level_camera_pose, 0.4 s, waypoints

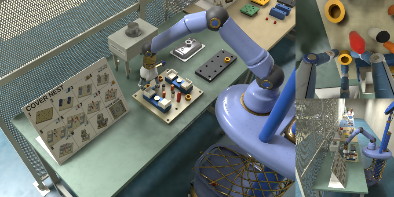R 8 1110 1024, -1 100 1, 10 1 -99, 31, tips 0 -23 146, 20 12 146, -21 12 146. Base. Camera 1146, 0 76 65, 100 0 0
R502777506499600501510501401031t500500500i500500500m500500500 B500500500

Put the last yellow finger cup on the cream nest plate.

R502776506499600501510501401040t500496500i503502500m497502500
